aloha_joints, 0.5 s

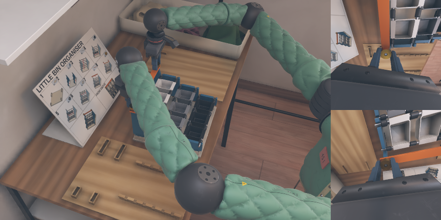R joints 98 72 -81 105 96 -105 52, 702 -515 191, 0 0 -100, 32 95 0, 27. L joints 108 -2 -96 71 -72 90 -53, 785 -278 195, 0 1 -100, -82 57 0, 27. Torso joints 487. Camera 679 604 1105, -1 -69 -73, -100 2 0
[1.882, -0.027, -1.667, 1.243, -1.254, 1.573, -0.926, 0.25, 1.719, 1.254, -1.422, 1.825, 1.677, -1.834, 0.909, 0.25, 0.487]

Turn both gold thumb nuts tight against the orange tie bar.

[1.831, -0.023, -1.596, 1.247, -1.329, 1.619, -1.982, 0.20, 1.742, 1.253, -1.453, 1.822, 1.685, -1.828, 1.979, 0.20, 0.488]
